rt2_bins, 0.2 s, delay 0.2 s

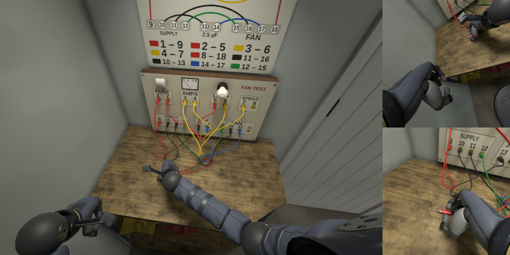R 561 -12 -3, 24 41 -88, 87 -49 0, 6, tips 17 32 106, 18 63 108, 6 44 74, -10 40 66, -22 39 60. L 359 194 159, -14 6 -99, -98 10 14, 7, tips 17 -31 106, 18 -63 108, 6 -43 74, -10 -41 66, -22 -39 59. Base. Head -18 46. Camera 126 -25 728, 66 -22 -72, -31 -95 0

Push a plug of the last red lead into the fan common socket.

0 128 128 128 128 128 135 238 128 129 128 129 126 128 128 128 128 128 128 128 128 128 128 128 128 128 128 128 128 236 128 128 128 128 128 128 128 128 128 128 128 128 128 128 128 128 128 128 128 128
